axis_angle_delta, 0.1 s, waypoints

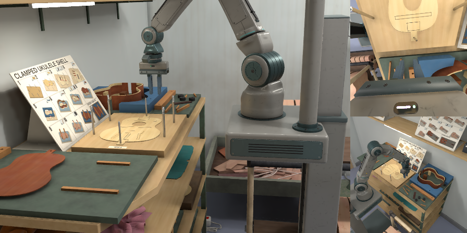R 482 -156 995, 0 0 -100, 100 -1 0, 23. Base. Camera 81 1357 1346, 20 -94 -28, -98 -20 -4

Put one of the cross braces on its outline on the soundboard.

position: -2.8 -5.9 -4.4; rotation: 0.25 0.85 0.46 0.5
base: 0.0 0.0 0.0
